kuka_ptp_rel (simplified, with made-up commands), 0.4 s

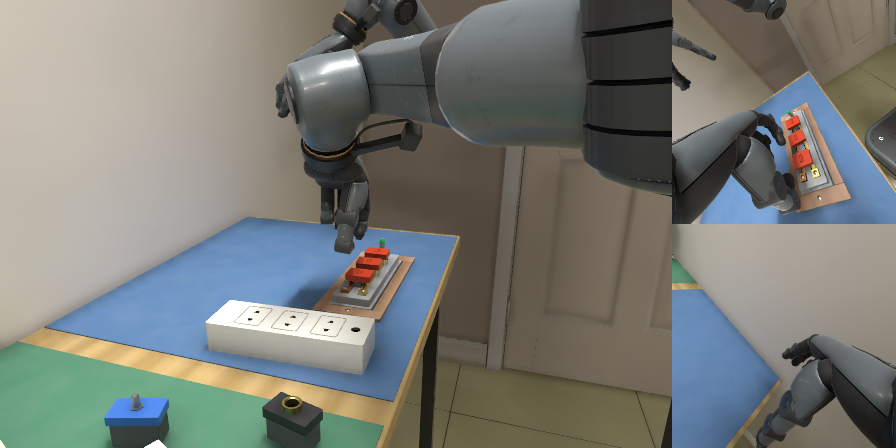R joints 24 60 -3 129 54 -97 41, 533 -289 228, 0 0 -100, 100 0 0, 96, tips 17 -13 122, 29 106 123, 6 107 125, -18 107 121. L joints 62 60 -64 123 93 -55 -23, 457 14 78, 2 2 -100, 6 100 2, 25, tips 17 -18 108, 27 -75 109, 6 -44 75, -13 -40 66. Torso joints 587. Base. Camera 425 622 296, 8 -95 -30, -100 -8 -1

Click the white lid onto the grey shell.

R: PTP_REL {A1 -0.15, A2 0.00, A3 0.15, A4 -0.06, A5 0.04, A6 0.09, A7 -0.13}
L: PTP_REL {A1 -3.44, A2 5.81, A3 5.36, A4 -7.48, A5 11.40, A6 -4.49, A7 -16.22}
L: GRIP(45.4)
L: SET_thumb({thumb_x -0.5, thumb_y 8.0, thumb_z 11.8})
L: SET_index({index_x 0.3, index_y -6.2, index_z 11.9})
